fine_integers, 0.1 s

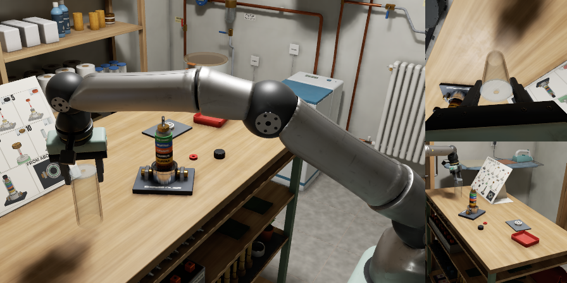R 674 287 153, 19 -18 -97, 69 72 0, 57. Camera 14 778 651, 49 -74 -46, -82 -57 3
67437,28710,15281,10830,26839,-1496,5704

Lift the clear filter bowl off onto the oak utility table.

67341,29054,12880,10873,26790,-1372,4690
